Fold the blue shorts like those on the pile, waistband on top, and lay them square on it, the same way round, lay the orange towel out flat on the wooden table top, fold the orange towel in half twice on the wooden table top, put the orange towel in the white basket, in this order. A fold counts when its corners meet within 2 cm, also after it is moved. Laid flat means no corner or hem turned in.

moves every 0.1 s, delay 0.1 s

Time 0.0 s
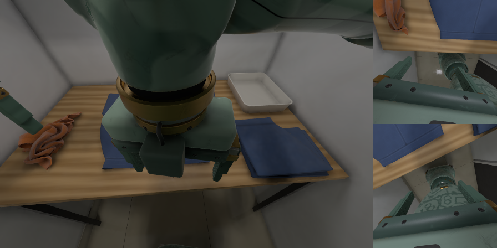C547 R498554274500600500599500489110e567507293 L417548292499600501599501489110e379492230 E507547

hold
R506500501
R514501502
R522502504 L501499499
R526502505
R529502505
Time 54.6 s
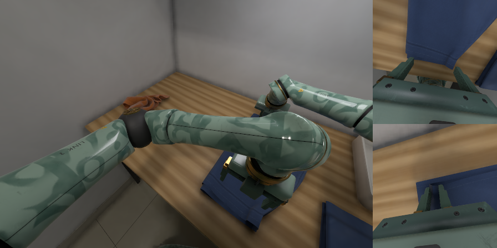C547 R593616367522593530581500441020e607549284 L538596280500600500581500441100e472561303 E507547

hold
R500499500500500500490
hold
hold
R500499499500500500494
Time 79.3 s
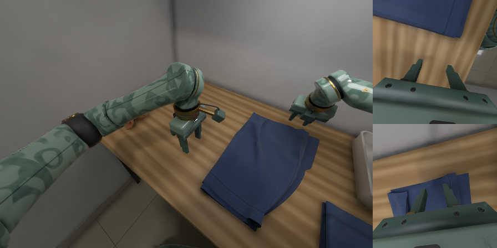C547 R618604349525592529580496441040e626539266 L505595316511599492441500419060e433568306 E507547

R518502486501500502500
R516501487
R513500489500500501500
R511500491501500501500
R506500495
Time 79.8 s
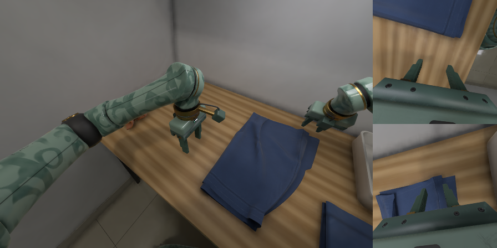C547 R627605342522593530581500441040e631540257 L505595316511599492441500419060e434568306 E507547

hold
hold
R499502500499500500493
R499504501
R498506502499500501500
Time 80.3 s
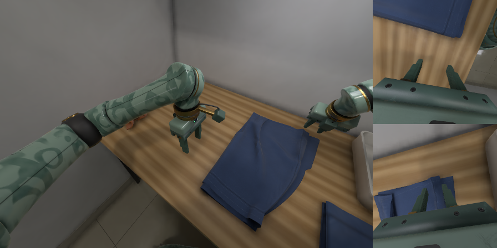C547 R628606342522593530581500441033e632540255 L505595316511599492441500419060e434568307 E507547

R498507502
R498509501
R498509501499500501500
R499509501
R499510500499500501500
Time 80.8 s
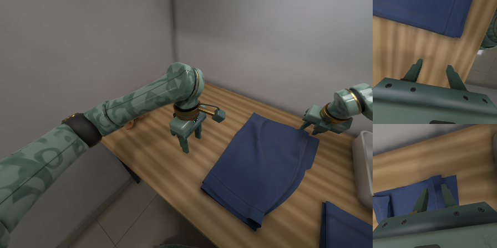C547 R627611343520594528581500441033e631542258 L505595316511599492441500419060e434568307 E507547

R499510500
R500509500
R500509499
R500508499
R500506500
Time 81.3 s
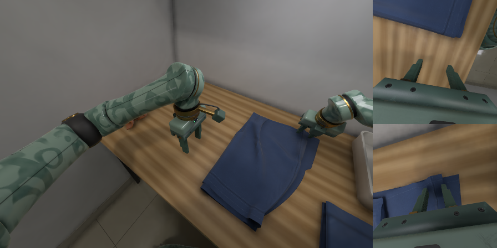C547 R627616343520594528581500441033e630544259 L505595316511599492441500419060e434568306 E507547

R499505500
hold
R500500499
R500499499500500500493
hold
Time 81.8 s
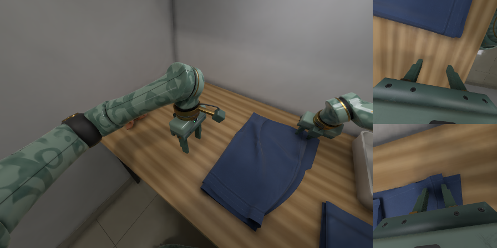C547 R627618343520594528581500441033e630545259 L505595316511599492441500419060e434568306 E507547

hold
hold
R500499500500500500497
R500499500500500500497
hold
R500500499500500500494
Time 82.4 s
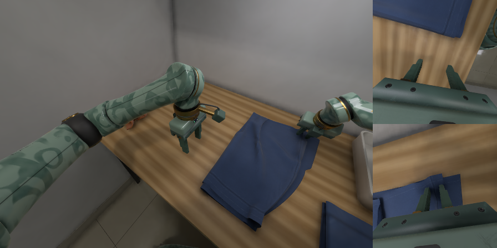C547 R627618343520594527581500441023e630545259 L505595316511599492441500419060e434568306 E507547

hold
R500499499500500500496
hold
hold
R500500499500500500496
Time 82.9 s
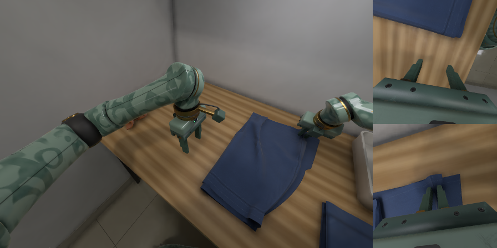C547 R627618343520594527581500441013e630545259 L505595316511599492441500419060e434568306 E507547

hold
R500499500500500500497
R500499500
R500499499500500500505
R500499499500500500495
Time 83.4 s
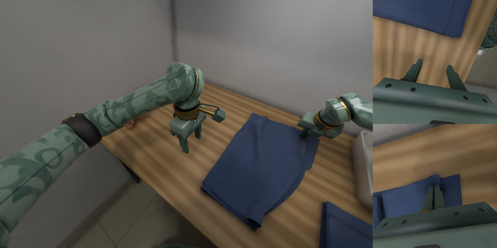C547 R627618343520594527581500441002e630545259 L505595316511599492441500419060e434568306 E507547

hold
hold
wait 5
R501498499501500500500
R502498498
R502497497501500501500
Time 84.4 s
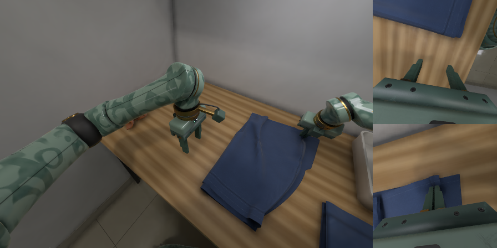C547 R627618342520594528581500441002e630545259 L505595316511599492441500419060e434568306 E507547

R503497496502500502500
R503497496502500502500
R503497496501500502500
R504497495501500502500
R504496495502500503500
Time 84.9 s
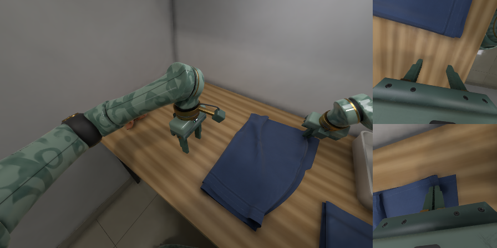C547 R629617341517594530581504441002e632545255 L505595316511599492441500419060e433568306 E507547

R504497495502500503500
R504497495502500503500
R504498495502500502500
R505499494502500502500
R505499494502500503500
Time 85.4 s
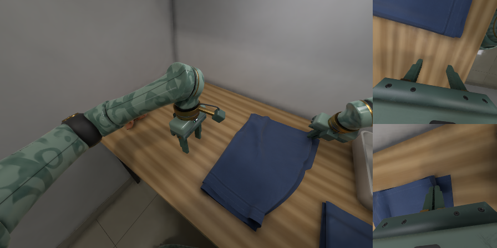C547 R631615338512594533580510441002e634545250 L505595316511599492441500419060e434568306 E507547

R505500494502500503500
R504500495502500502500
R504500495502500502500
R504501495502500502500
R504501495502500502500
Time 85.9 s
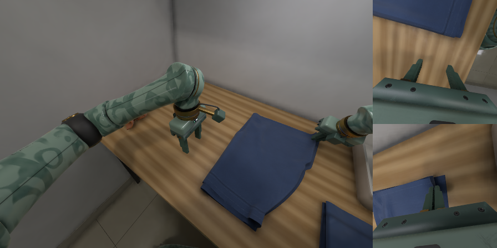C547 R634616336509593536580515442002e636545246 L505595316511599492441500419060e434568306 E507547

R504501496502500502500
R503501496501500502500
R502501497
R502500497501500501500
hold
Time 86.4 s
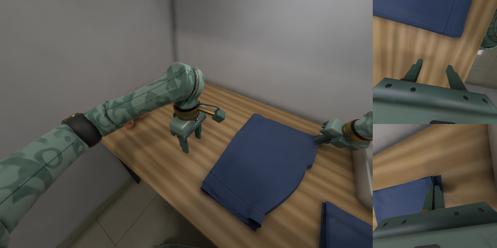C547 R636617334505592539579520442002e637545243 L505595316511599492441500419060e433568306 E507547

hold
hold
R499500498
R498501496500500500512
hold
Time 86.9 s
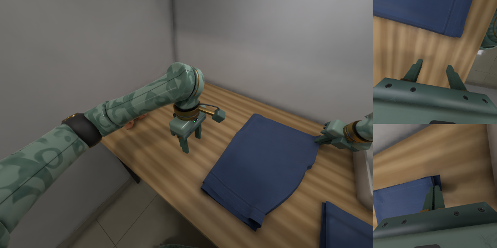C547 R636617333504592539579521442005e637545242 L505595316511599492441500419060e434568306 E507547

R499499498500500500516
R500497498
R500494499
R500492499500501500500
R500491499499501500500
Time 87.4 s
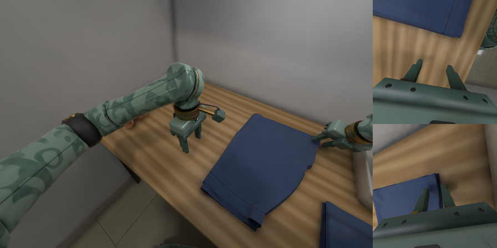C547 R636616332504592539579521442030e637545241 L505595316511599492441500419060e433568307 E507547

R500490499498501500500
R499489499
R499488499499502500500
R499487498498502500500
R497486498498502500500
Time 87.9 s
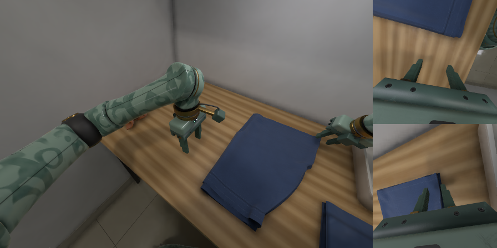C547 R636610332506593537577519439030e637543240 L505595316511599492441500419060e433568307 E507547

R495486497498502500500
R494485495498506500500
R492485494497509502500
R489485493497511503500
R486486491497513503500
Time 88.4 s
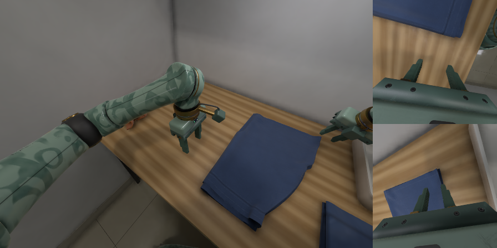C547 R632602329508594532570518431030e638541240 L505595316511599492441500419060e434568307 E507547

R484486489497514503500
R481487488496514503500
R478488487496514503500
R476489486496514503520
R475490484496514504500
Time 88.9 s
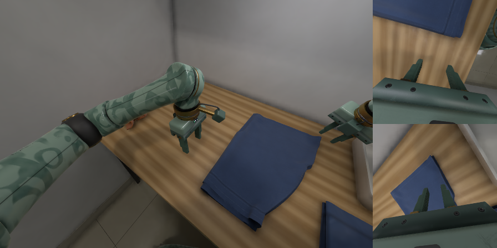C547 R622595323510597524548516414030e638539240 L505595316511599492441500419060e434568306 E507547

R474491483496514504500
R473492482496514504500
R472493482497514503500
R472495481497515504500
R472496481497515505500e499496503
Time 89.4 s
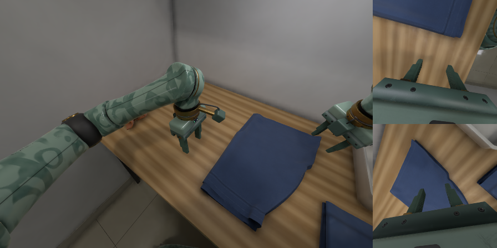C547 R608591313510598515521513403050e637538241 L505595316511599492441500419060e434568306 E507547

R472497481497515505500
R473498482498515506500
R475500482499515506500
R476500483499515506500
R476501483499515506500
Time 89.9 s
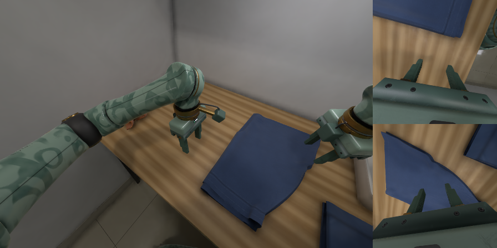C547 R594590303504599510492510401050e637537242 L505595316511599492441500419060e433568307 E507547

R477502484499515505500
R479502485499514505500
R480502485499513505500
R482502486499512505500
R482502487499512505500
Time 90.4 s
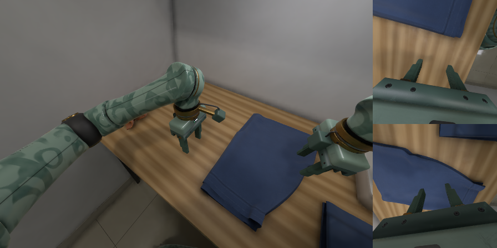C547 R583591296497600508467507406050e637539242 L505595316511599492441500419060e434568307 E507547

R483502487499511504500
R485502488499510504500
R486502489500509504500
R488502490500508503500
R489502492499507503500
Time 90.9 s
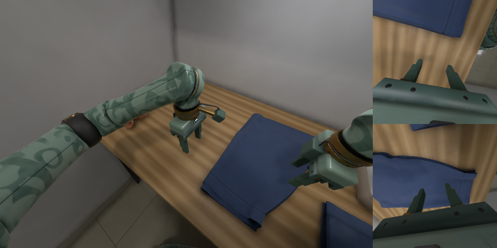C547 R573592288491599508447502415050e637540242 L505595316511599492441500419060e434568307 E507547

R491501493499506503500
R495500496
R498500498500501500500
hold
hold
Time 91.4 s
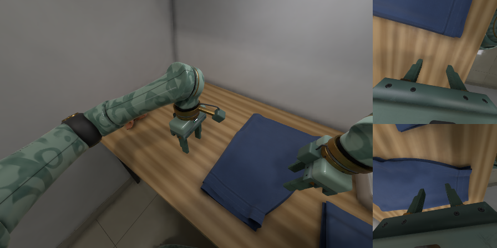C547 R570593286489599508441500420050e637541242 L505595316511599492441500419060e434568307 E507547

hold
R500499500 L499500500 B500500499
R499499502 L498500500 B500501498
R498500503500499500500 L497500500500499500500 B499501496
R497500503 L496499500500498500500 B499502494
R498499504501498500500 L496499500500498500500 B499502492
R497499506 L495500501500498500500 B499502491
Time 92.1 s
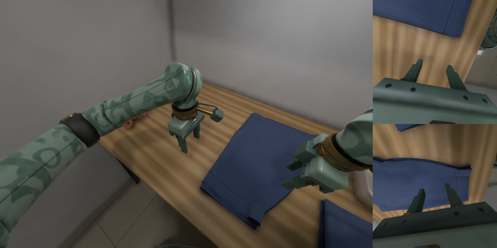C547 R570593287489599508441500419050e637541244 L504595316512599492442500419060e432568306 E507547

R496500506500498500500 L494500502500498500500 B499503490
R496500507500497500500 L493499502500498500500 B498504488
R495499508500497500500 L492499501500497500500 B498504486
R494499509500497500500 L492499501500497500500 B498504484
R494499509500497500500 L492500502500497500500 B498504483
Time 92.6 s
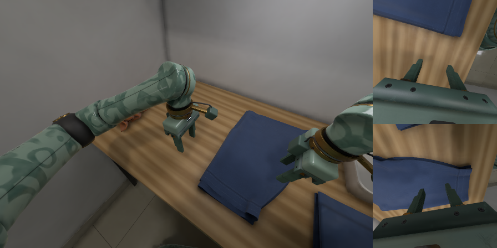C547 R568593291489599508445500416050e635541248 L501595317512599493446500416060e429568306 E507547

R494499510500496500500 L490500502500496500500 B497505482
R493499511500496500500 L489500501500496500500 B497505482
R492499511500496500500 L489499501500496500500 B497505481
R492500512501496500500 L488500502500496500500 B497506479
R491500512501496500500 L488500502500496500500 B497506478
